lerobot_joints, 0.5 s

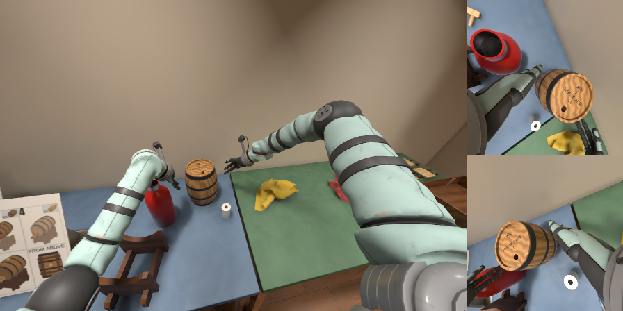R joints 106 53 -143 77 -134 -35 23, 599 -208 206, 5 95 -31, 60 -28 -75, 23, tips 46 87 63, 23 120 81, 4 125 91. L joints 60 4 -20 69 64 -95 163, 611 -73 225, 28 -89 -35, -23 -42 88, 25, tips 47 -87 63, 22 -120 81, 4 -129 85. Torso joints 305. Base. Head -24 32. Camera 112 -38 651, 74 -34 -58, -40 -91 3
{"right_j1.pos": 105.8, "right_j2.pos": 53.0, "right_j3.pos": -143.4, "right_j4.pos": 77.0, "right_j5.pos": -134.0, "right_j6.pos": -34.9, "right_j7.pos": 23.0, "right_grip.pos": 29, "right_thumb_x.pos": 46.1, "right_thumb_y.pos": 87.0, "right_thumb_z.pos": 62.8, "right_index_x.pos": 22.7, "right_index_y.pos": 120.4, "right_index_z.pos": 81.4, "right_middle_x.pos": 3.9, "right_middle_y.pos": 124.8, "right_middle_z.pos": 90.6, "left_j1.pos": 59.6, "left_j2.pos": 3.8, "left_j3.pos": -20.1, "left_j4.pos": 68.7, "left_j5.pos": 64.4, "left_j6.pos": -95.3, "left_j7.pos": 162.7, "left_grip.pos": 31, "left_thumb_x.pos": 46.7, "left_thumb_y.pos": -87.0, "left_thumb_z.pos": 62.7, "left_index_x.pos": 22.2, "left_index_y.pos": -120.1, "left_index_z.pos": 81.3, "left_middle_x.pos": 3.7, "left_middle_y.pos": -129.1, "left_middle_z.pos": 85.4, "t1.pos": 305.0, "forward.pos": 0.0, "left.pos": 0.0, "turn_left.pos": 0.0, "pan.pos": -23.9, "tilt.pos": 31.7}

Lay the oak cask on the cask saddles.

{"right_j1.pos": 101.4, "right_j2.pos": 48.7, "right_j3.pos": -141.4, "right_j4.pos": 71.3, "right_j5.pos": -132.8, "right_j6.pos": -34.9, "right_j7.pos": 23.2, "right_grip.pos": 28, "right_thumb_x.pos": 46.2, "right_thumb_y.pos": 87.3, "right_thumb_z.pos": 62.2, "right_index_x.pos": 22.8, "right_index_y.pos": 120.5, "right_index_z.pos": 81.2, "right_middle_x.pos": 3.9, "right_middle_y.pos": 127.2, "right_middle_z.pos": 87.2, "left_j1.pos": 59.9, "left_j2.pos": 2.5, "left_j3.pos": -20.9, "left_j4.pos": 62.0, "left_j5.pos": 61.5, "left_j6.pos": -88.1, "left_j7.pos": 157.3, "left_grip.pos": 31, "left_thumb_x.pos": 47.1, "left_thumb_y.pos": -86.7, "left_thumb_z.pos": 63.4, "left_index_x.pos": 22.3, "left_index_y.pos": -120.1, "left_index_z.pos": 81.7, "left_middle_x.pos": 3.5, "left_middle_y.pos": -128.4, "left_middle_z.pos": 85.1, "t1.pos": 305.0, "forward.pos": 0.0, "left.pos": 0.1, "turn_left.pos": 0.0, "pan.pos": -23.9, "tilt.pos": 31.7}
